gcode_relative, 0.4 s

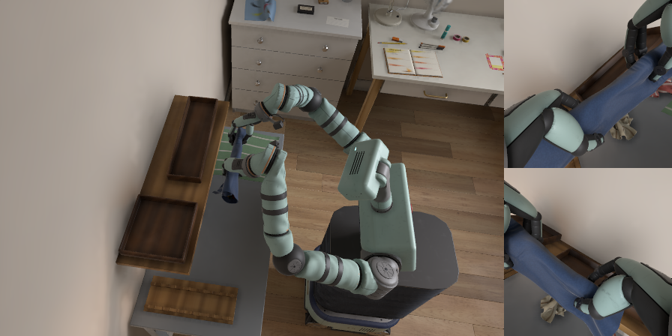R 615 -92 1163, 15 37 -92, 99 1 16, 7, tips 14 31 104, 18 57 104, 0 44 108. L 614 24 1160, 7 -17 -98, -99 10 -8, 8, tips 14 -25 104, 17 -50 103, 1 -41 107. Base. Camera 523 629 2111, 3 -55 -83, -99 -12 4

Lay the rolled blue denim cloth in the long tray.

T1 G91 G1 X-1.3 Y3.4 Z0.9 A-0.2 B-0.1 C0.0 S0.0
T2 G91 G1 X-1.6 Y3.3 Z0.5 A-0.2 B-0.1 C0.0 S0.0
M100 (base) 20.2 -29.0 0.0
